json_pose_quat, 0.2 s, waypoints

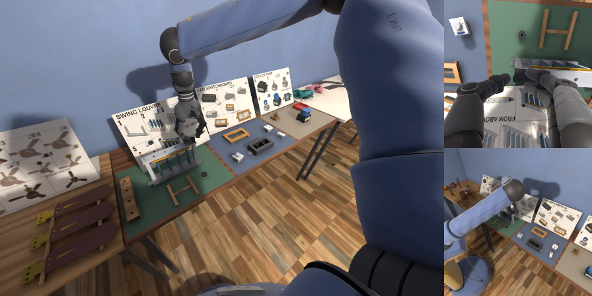R 705 -14 178, -1 0 -100, -36 93 0, 28, tips 0 -26 177, 15 24 178, -15 24 178. Base. Camera 138 -23 589, 73 -17 -66, -23 -97 0
{"arm": {"position": [0.705, -0.014, 0.178], "rotation": [0.004, 0.183, -0.983, -0.001], "gripper": 0.028, "thumb": [0.000, -0.026, 0.177], "index": [0.015, 0.024, 0.178], "middle": [-0.015, 0.024, 0.178]}, "base": [0.000, 0.000, 0.000]}

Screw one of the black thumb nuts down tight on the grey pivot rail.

{"arm": {"position": [0.706, -0.014, 0.177], "rotation": [0.004, 0.396, -0.918, 0.000], "gripper": 0.027, "thumb": [0.000, -0.025, 0.176], "middle": [-0.015, 0.023, 0.178]}}
